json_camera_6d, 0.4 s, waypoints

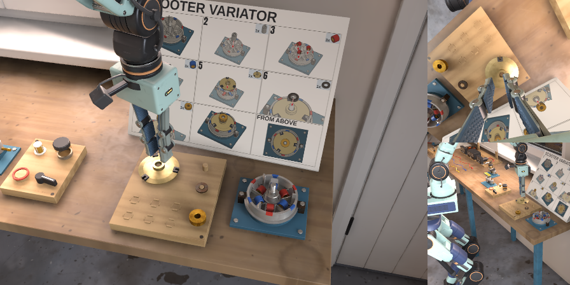R -104 10 797, 4 71 71, -83 -37 42, 22. Camera 1415, -1 -71 -71
{"arm": {"position": [-0.104, 0.010, 0.797], "rotation": [-0.558, 0.603, -0.569, -0.828, -0.370, 0.420], "gripper": 0.022}}

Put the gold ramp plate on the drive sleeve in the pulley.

{"arm": {"position": [-0.110, 0.015, 0.806], "rotation": [-0.492, 0.620, -0.611, -0.870, -0.342, 0.354], "gripper": 0.022}}
